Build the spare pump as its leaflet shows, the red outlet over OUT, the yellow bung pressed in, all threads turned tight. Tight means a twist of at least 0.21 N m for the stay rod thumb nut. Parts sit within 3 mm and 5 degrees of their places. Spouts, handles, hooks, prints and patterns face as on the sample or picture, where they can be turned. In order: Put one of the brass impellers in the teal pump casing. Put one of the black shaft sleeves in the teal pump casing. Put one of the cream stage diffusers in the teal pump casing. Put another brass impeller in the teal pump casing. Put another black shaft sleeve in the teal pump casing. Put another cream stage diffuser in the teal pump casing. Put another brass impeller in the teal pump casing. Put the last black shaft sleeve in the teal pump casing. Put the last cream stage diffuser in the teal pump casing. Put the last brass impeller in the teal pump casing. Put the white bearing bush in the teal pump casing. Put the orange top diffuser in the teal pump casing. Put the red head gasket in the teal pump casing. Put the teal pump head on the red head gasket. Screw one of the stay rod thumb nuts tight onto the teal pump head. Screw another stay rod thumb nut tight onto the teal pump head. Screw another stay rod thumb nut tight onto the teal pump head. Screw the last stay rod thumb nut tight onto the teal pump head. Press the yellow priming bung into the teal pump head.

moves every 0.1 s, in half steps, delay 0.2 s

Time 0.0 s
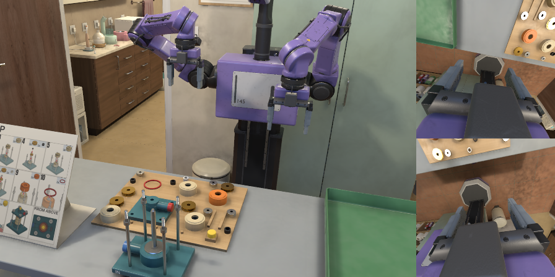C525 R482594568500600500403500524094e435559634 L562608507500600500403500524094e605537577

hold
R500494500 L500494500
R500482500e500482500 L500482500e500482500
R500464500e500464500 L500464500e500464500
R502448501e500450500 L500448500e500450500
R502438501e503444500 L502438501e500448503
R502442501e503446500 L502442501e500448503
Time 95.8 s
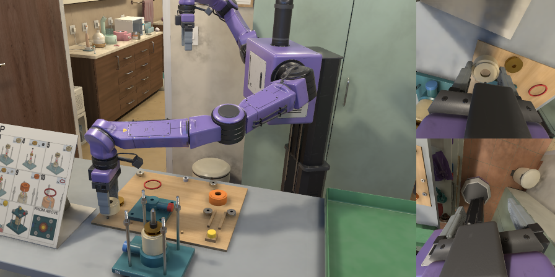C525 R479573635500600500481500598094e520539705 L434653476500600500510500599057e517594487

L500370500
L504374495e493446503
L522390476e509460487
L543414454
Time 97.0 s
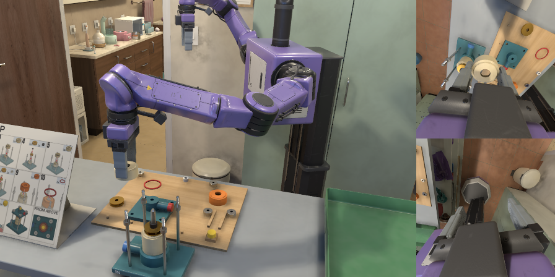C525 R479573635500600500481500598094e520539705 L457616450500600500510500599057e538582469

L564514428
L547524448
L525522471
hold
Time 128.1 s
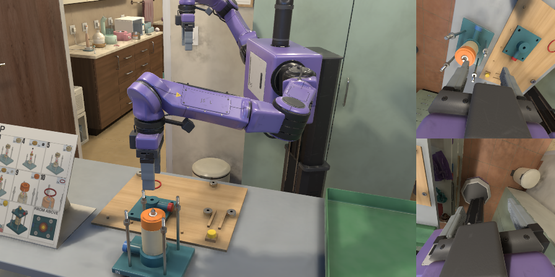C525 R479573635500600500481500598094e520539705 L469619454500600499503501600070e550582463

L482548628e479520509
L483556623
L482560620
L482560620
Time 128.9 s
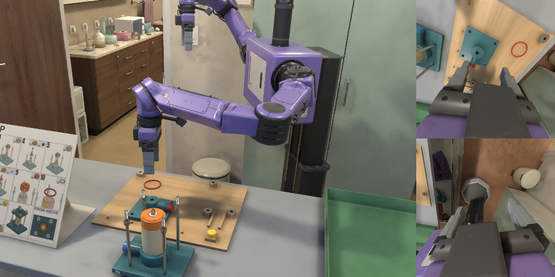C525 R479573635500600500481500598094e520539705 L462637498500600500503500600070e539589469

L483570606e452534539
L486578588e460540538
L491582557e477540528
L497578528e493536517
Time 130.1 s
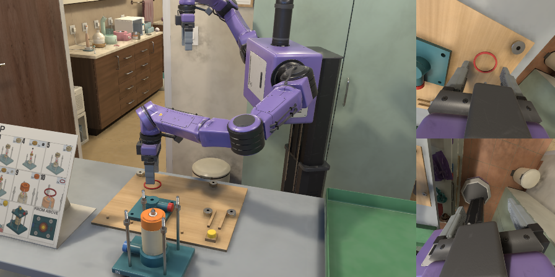C525 R479573635500600500481500598094e520539705 L458661523500600500503500600070e528599478

L500538500
L500534500
L500522500
L500510500
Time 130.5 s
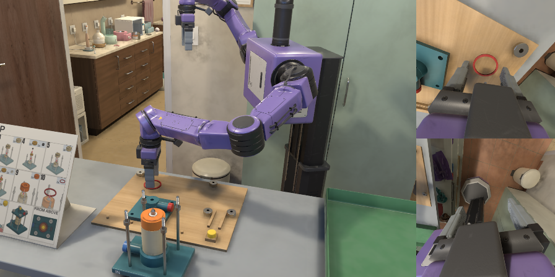C525 R479573635500600500481500598094e520539705 L458666523500600500503500600070e528601479

hold
hold
L500500500500500500485
hold
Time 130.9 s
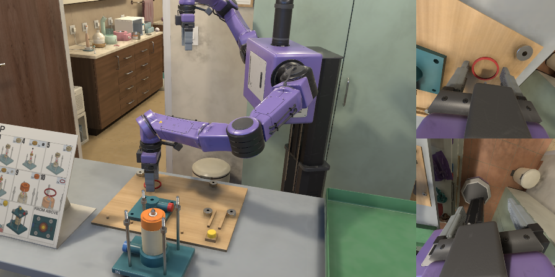C525 R479573635500600500481500598094e520539705 L458668523500600500503500600070e528602479

hold
hold
L500494500
L500468500500500500496e504494495
L501438498e503478490
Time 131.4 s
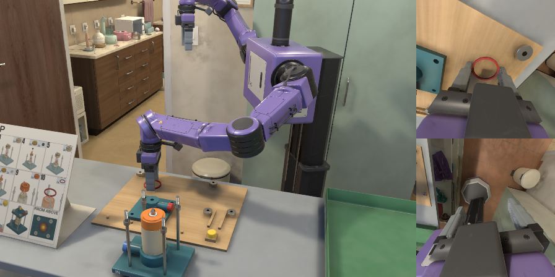C525 R479573635500600500481500598094e520539705 L458668523500600500503500600058e528602479

L504410484e508466481
L507398463500500500500e517456473
L509404435e529456467
L514420412e542462462
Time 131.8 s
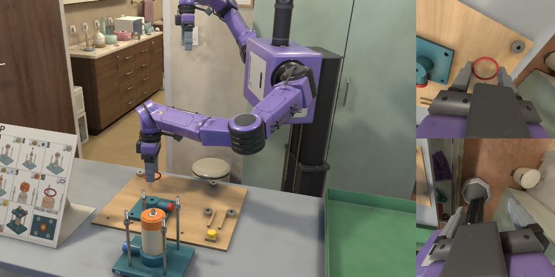C525 R479573635500600500481500598094e520539705 L458654521500600500503500600058e530597476

L516432396e547464462
L518438390e550470465
L516440388e549472469
L516440388e546474474
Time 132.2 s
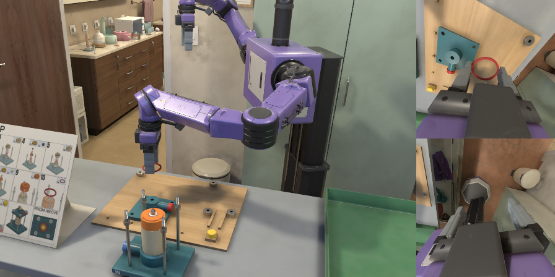C525 R479573635500600500481500598094e520539705 L461641504500600500503500600058e538590469

L518440390e540478479
L518440390
L518440390
L516442388
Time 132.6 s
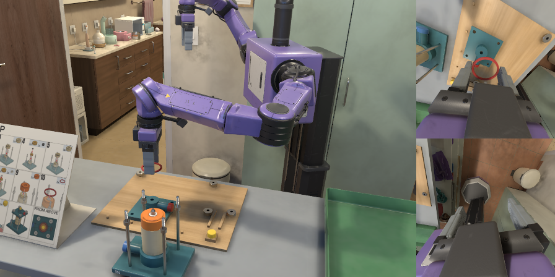C525 R479573635500600500481500598094e520539705 L464630484500600500503500600058e545586465

L517448387
L517458384e516490494
L519474381e511494495
L519488378e507498497
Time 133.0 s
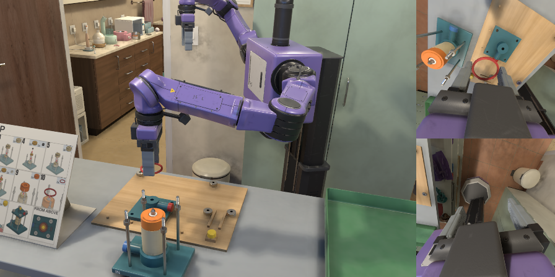C525 R479573635500600500481500598094e520539705 L467621464500600501503499600058e550582463

L519498378
L517506384
L515516407
L511526434e490512503
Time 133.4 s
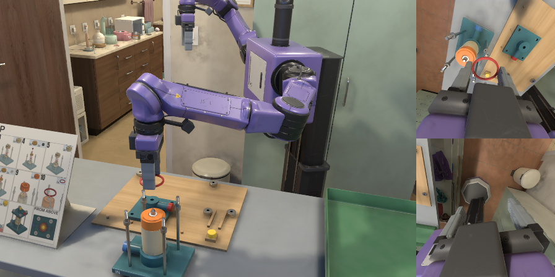C525 R479573635500600500481500598094e520539705 L471619442500600501503499600058e550582463

L505522462
hold
hold
hold
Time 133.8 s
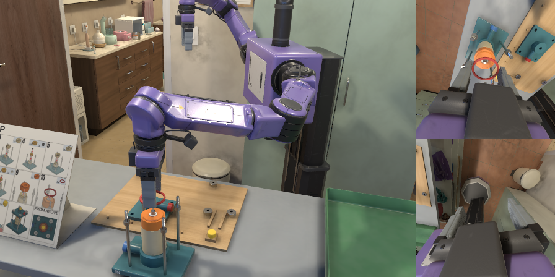C525 R479573635500600500481500598094e520539705 L472623433500600500503500600058e549583464

hold
L499516502
L499532502
L500540500
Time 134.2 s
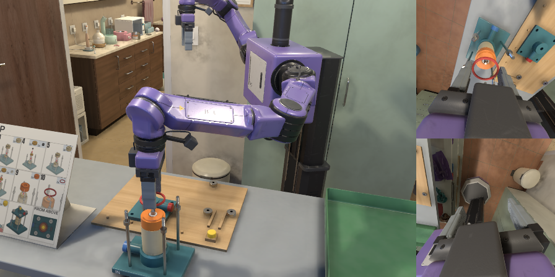C525 R479573635500600500481500598094e520539705 L472623433500600500503500600058e549583464

L500538500
L500530500
L500522500
L500516500
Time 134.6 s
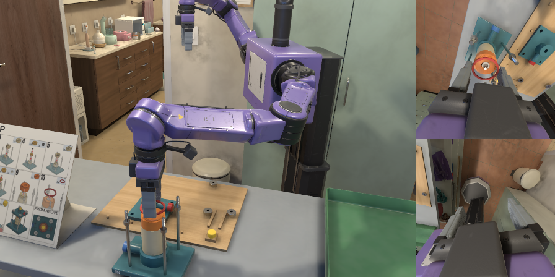C525 R479573635500600500481500598094e520539705 L472630433500600500503500600058e550585464

L502512501
L500510500
L500508500
L500506500
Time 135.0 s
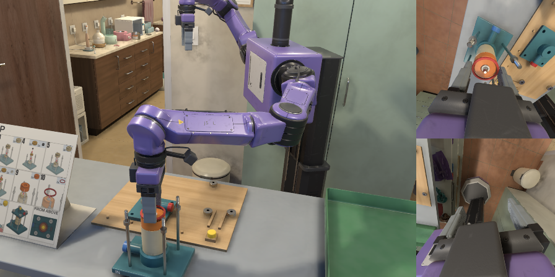C525 R479573635500600500481500598094e520539705 L472633433500600500503500600058e550586463

hold
hold
hold
L500500500500500500510
hold
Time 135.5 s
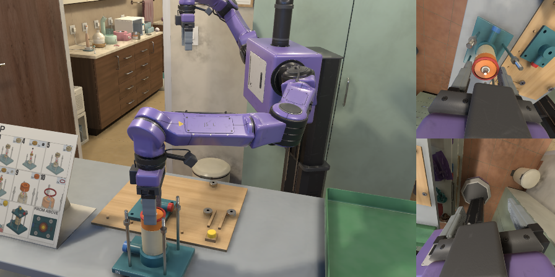C525 R479573635500600500481500598094e520539705 L472634433500600500503500600058e550586463

hold
hold
L499482502
L502452501
L498426516500502500500
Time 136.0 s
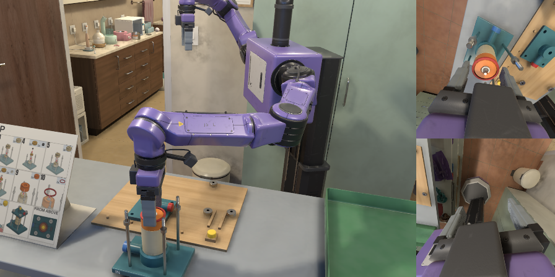C525 R479573635500600500481500598094e520539705 L472634433500600500503500600068e550586463

L496418544500504500500e497484500
L488436578500508500500
L483468606500510500500
L480498621500512500500
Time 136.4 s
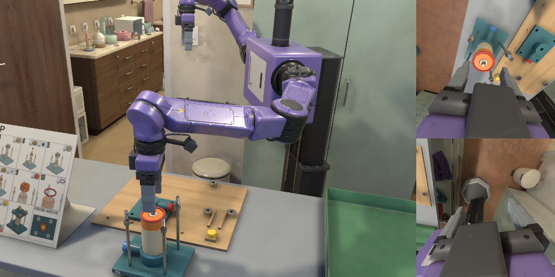C525 R479573635500600500481499598094e520539705 L471621438500600500505500600068e550583463

L479516625501512498500
L481534619501512498500e492512504
L482556610501512498500e488526506
L485580600500512500500
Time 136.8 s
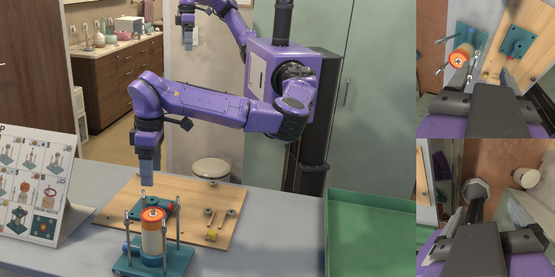C525 R479573635500600500481500598094e520539705 L468620458500600499512501599068e550583463

L485594590502512501500
L487600579502512501500
L489600573503512500500
L492596556500512500500
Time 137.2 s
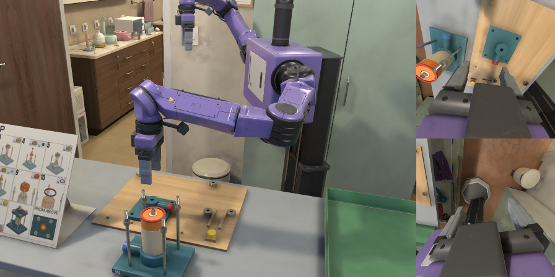C525 R479573635500600500481500598094e520539705 L465635476500600499519501598068e547588465

L496586536500510500500e490534510
L498566516
hold
L499514502
